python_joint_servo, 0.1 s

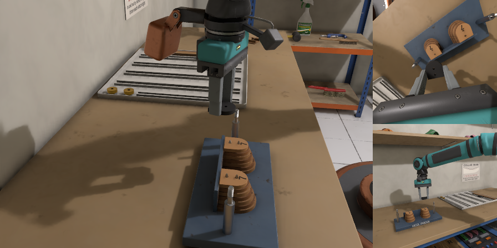R joints -35 9 91 -1 80 52, 630 390 944, 0 -1 -100, 30 95 -1, 40. Camera 589 957 1213, 16 -86 -48, -98 -18 1
arm.servo_j([-0.605, 0.160, 1.581, -0.013, 1.401, 0.913])
arm.gripper.move(0.040)

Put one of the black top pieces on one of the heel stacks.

arm.servo_j([-0.714, 0.219, 1.517, -0.005, 1.406, 0.773])
arm.gripper.move(0.034)
